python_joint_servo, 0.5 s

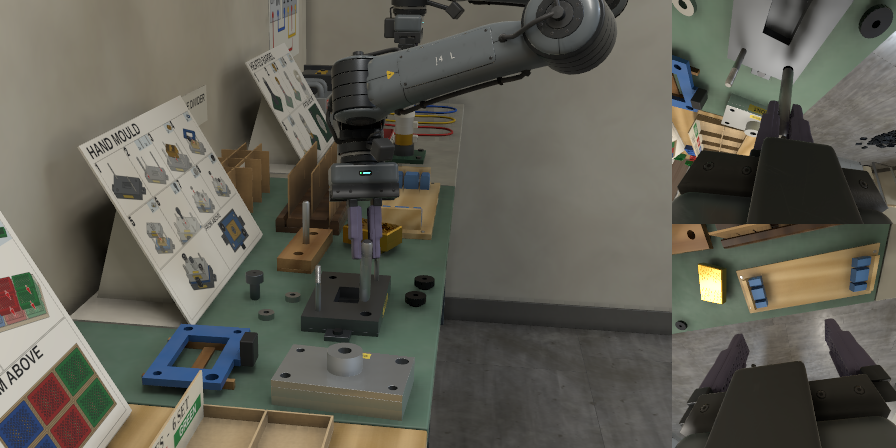R joints -30 7 -12 133 1 -103 12, 250 -200 284, 0 0 -100, 0 -100 0, 94. L joints -9 26 -18 92 -64 -87 8, 270 322 118, -9 37 -92, -97 -25 0, 15. Torso joints 727. Base. Camera 148 1473 536, 13 -94 -31, -99 -14 1
right.servo_j([-0.516, 0.124, -0.202, 2.326, 0.025, -1.797, 0.212])
right.gripper.move(0.094)
left.servo_j([-0.151, 0.448, -0.306, 1.613, -1.120, -1.514, 0.147])
left.gripper.move(0.015)
torso.move(0.727)
base.move(0.000, 0.000, 0.000)

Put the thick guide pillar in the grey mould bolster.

right.servo_j([-0.516, 0.122, -0.200, 2.326, 0.026, -1.797, 0.209])
left.servo_j([-0.070, 0.416, -0.436, 1.497, -1.055, -1.664, 0.176])
left.gripper.move(0.000)
